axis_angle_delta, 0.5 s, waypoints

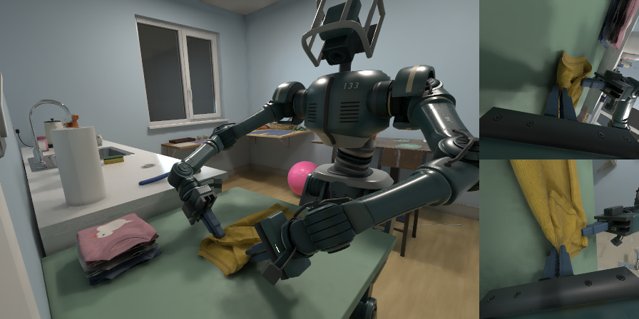R 578 -65 864, -1 79 -61, -2 61 79, 4. L 577 54 864, 0 -79 -61, 0 -61 79, 4. Base. Camera 897 369 1182, -66 -71 -23, -72 69 -5

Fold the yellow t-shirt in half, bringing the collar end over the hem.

right position: -0.4 0.0 1.0; rotation: -0.01 -0.77 0.64 9.2; gripper: 0.0
left position: -0.4 0.0 1.0; rotation: 0.01 -0.80 -0.59 9.2; gripper: 0.4
base: 0.0 0.0 0.0
